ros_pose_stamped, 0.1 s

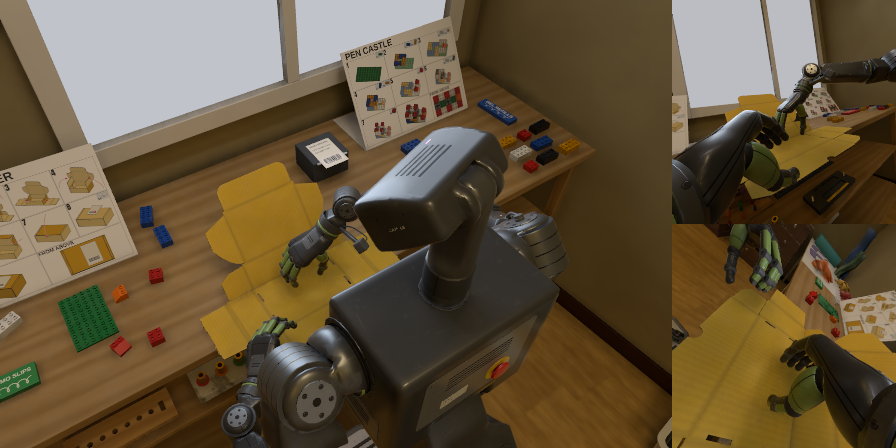R 441 -15 35, 6 2 -100, 8 100 3, 54, tips 15 12 124, 21 81 125, 4 81 125, -12 82 121, -27 84 109. L 299 107 52, 31 -76 -57, -70 22 -68, 45, tips 15 -17 124, 21 -76 125, 4 -77 125, -12 -77 121, -27 -80 109. Base. Camera -264 360 1082, 57 -37 -73, -55 -84 0
right_pose: {position: {x: 0.4413, y: -0.0146, z: 0.0349}, orientation: {x: 0.040, y: 0.999, z: 0.013, w: 0.029}}
right_gripper: {position: 0.0541}
right_thumb: {thumb_x: 0.0148, thumb_y: 0.0121, thumb_z: 0.1243}
right_index: {index_x: 0.0210, index_y: 0.0810, index_z: 0.1253}
right_middle: {middle_x: 0.0040, middle_y: 0.0814, middle_z: 0.1252}
right_ring: {ring_x: -0.0125, ring_y: 0.0819, ring_z: 0.1215}
right_little: {little_x: -0.0274, little_y: 0.0841, little_z: 0.1089}
left_pose: {position: {x: 0.2987, y: 0.1067, z: 0.0524}, orientation: {x: 0.422, y: -0.778, z: 0.463, w: 0.051}}
left_gripper: {position: 0.0451}
left_thumb: {thumb_x: 0.0151, thumb_y: -0.0168, thumb_z: 0.1243}
left_index: {index_x: 0.0211, index_y: -0.0765, index_z: 0.1252}
left_middle: {middle_x: 0.0040, middle_y: -0.0772, middle_z: 0.1252}
left_ring: {ring_x: -0.0122, ring_y: -0.0772, ring_z: 0.1214}
left_little: {little_x: -0.0269, little_y: -0.0797, little_z: 0.1089}
base: {forward: 0.0000, left: 0.0000, turn_left: 0.000}

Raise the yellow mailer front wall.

right_pose: {position: {x: 0.4457, y: -0.0187, z: 0.0288}, orientation: {x: -0.008, y: 0.999, z: 0.011, w: 0.035}}
right_thumb: {thumb_x: 0.0146, thumb_y: 0.0119, thumb_z: 0.1248}
right_index: {index_x: 0.0209, index_y: 0.0810, index_z: 0.1257}
right_middle: {middle_x: 0.0039, middle_y: 0.0809, middle_z: 0.1254}
right_ring: {ring_x: -0.0125, ring_y: 0.0817, ring_z: 0.1215}
right_little: {little_x: -0.0278, little_y: 0.0847, little_z: 0.1087}
left_pose: {position: {x: 0.2888, y: 0.0974, z: 0.0384}, orientation: {x: 0.379, y: -0.794, z: 0.475, w: -0.019}}
left_gripper: {position: 0.0457}
left_thumb: {thumb_x: 0.0152, thumb_y: -0.0162, thumb_z: 0.1245}
left_index: {index_x: 0.0208, index_y: -0.0760, index_z: 0.1252}
left_middle: {middle_x: 0.0040, middle_y: -0.0771, middle_z: 0.1249}
left_ring: {ring_x: -0.0122, ring_y: -0.0770, ring_z: 0.1214}
left_little: {little_x: -0.0270, little_y: -0.0797, little_z: 0.1089}
